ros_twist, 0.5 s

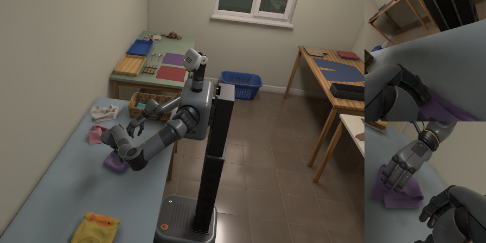R 411 -64 900, 12 11 -99, 70 70 16, 31, tips 16 23 123, 26 70 125, 6 70 124, -15 71 121. L 423 117 843, 3 4 -100, 69 73 5, 27, tips 17 -25 124, 25 -69 125, 6 -69 124, -15 -69 121. Base. Camera -18 1423 2098, 7 -82 -57, -98 -15 9

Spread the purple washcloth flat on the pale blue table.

right_twist: {linear: {x: 0.000, y: 0.000, z: 0.000}, angular: {x: 0.00, y: 0.00, z: 0.00}}
right_gripper: {position: 0.031}
right_thumb: {thumb_x: 0.000, thumb_y: 0.000, thumb_z: 0.000}
right_index: {index_x: 0.000, index_y: 0.000, index_z: 0.000}
right_middle: {middle_x: 0.000, middle_y: 0.000, middle_z: 0.000}
right_ring: {ring_x: 0.000, ring_y: 0.000, ring_z: 0.000}
left_twist: {linear: {x: -0.001, y: -0.001, z: -0.018}, angular: {x: 0.00, y: -0.01, z: 0.00}}
left_gripper: {position: 0.028}
left_thumb: {thumb_x: 0.000, thumb_y: 0.000, thumb_z: 0.000}
left_index: {index_x: 0.000, index_y: 0.000, index_z: 0.000}
left_middle: {middle_x: 0.000, middle_y: -0.002, middle_z: 0.002}
left_ring: {ring_x: 0.000, ring_y: 0.000, ring_z: 0.000}
cmd_vel: {linear: {x: 0.000, y: 0.000}, angular: {z: 0.000}}
